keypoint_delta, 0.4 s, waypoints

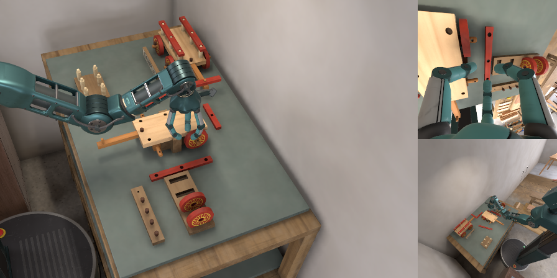R 9 1097 960, 8 96 -28, -7 -27 -96, 37, tips 0 -32 152, 21 12 152, -22 12 152. Base. Camera 2040, 5 76 65, 100 -7 0

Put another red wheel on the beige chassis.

R517500384504499516476514534t500507500i497498499m504498499 B500500500
